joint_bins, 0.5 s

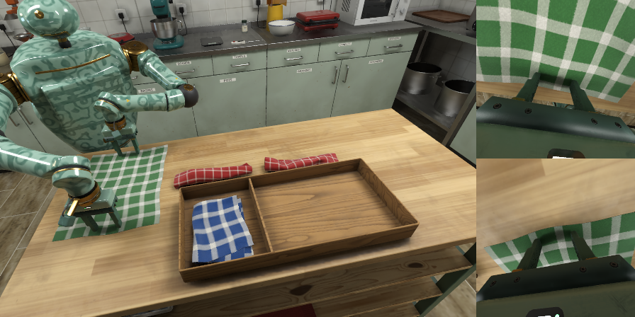R joints 100 18 -97 54 122 -98 98, 653 -163 15, 0 0 -100, -52 -85 0, 58. L joints 81 16 -82 123 118 -128 -63, 347 20 16, -1 0 -100, -53 -85 0, 59. Torso joints 227. Base. Camera 1262 -122 606, -62 46 -63, 64 77 -6

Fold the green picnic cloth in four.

125 126 128 124 126 131 125 135 124 128 127 126 123 128 125 138 128 128 128 128
